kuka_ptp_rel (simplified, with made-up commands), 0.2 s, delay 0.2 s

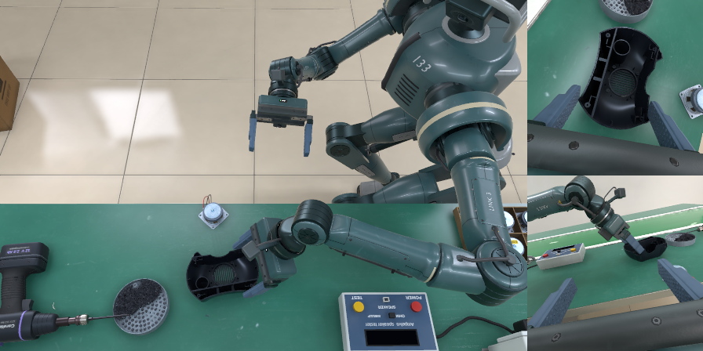R joints 48 -4 -44 94 -110 50 -28, 438 221 117, 8 99 -12, 100 -8 6, 110. L joints -41 100 46 103 -101 63 38, 512 473 54, 56 12 -82, 23 -97 2, 91. Torso joints 140. Camera 487 722 837, -2 -51 -86, -100 1 1

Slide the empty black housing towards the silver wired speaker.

L: PTP_REL {A1 0.93, A2 -0.71, A3 -0.17, A4 3.85, A5 -2.16, A6 2.10, A7 4.49}
L: GRIP(84.0)
